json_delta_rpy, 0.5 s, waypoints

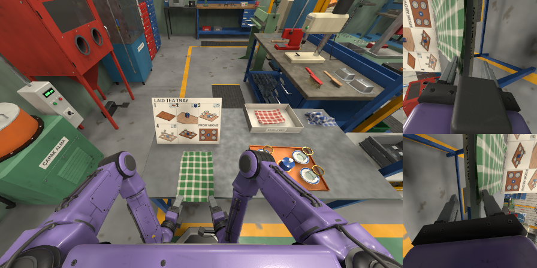R 299 -53 784, 84 24 -49, 48 13 87, 56. L 300 111 784, 84 -22 -50, -48 12 -87, 55. Base. Head 0 50. Camera 126 0 1541, 64 0 -77, 0 -100 0

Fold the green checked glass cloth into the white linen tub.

{"right": {"position": {"x": 7.9, "y": 3.6, "z": 24.9}, "rotation": {"roll": -0.2, "pitch": 0.5, "yaw": 0.1}, "grip": 0.59}, "left": {"position": {"x": 7.3, "y": -3.2, "z": 24.8}, "rotation": {"roll": 0.2, "pitch": 0.6, "yaw": 0.0}, "grip": 0.58}}
